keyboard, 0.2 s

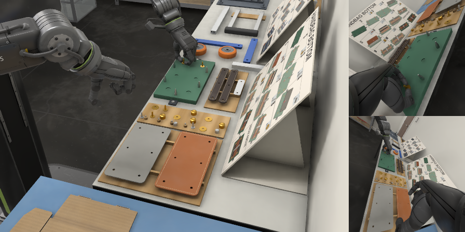R -132 457 659, 0 100 0, 81 0 59, 39, tips 12 4 96, 13 75 97, 5 37 62, -8 34 55, -18 33 50. L 20 651 1134, 0 100 0, -72 0 69, 3, tips 14 -28 90, 15 -50 91, 5 -37 56, -8 -35 50, -18 -33 46. Base. Camera 663, -1 61 79, 100 2 0

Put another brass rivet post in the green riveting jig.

L> x2 thumb 0 2 1 index 0 -2 2
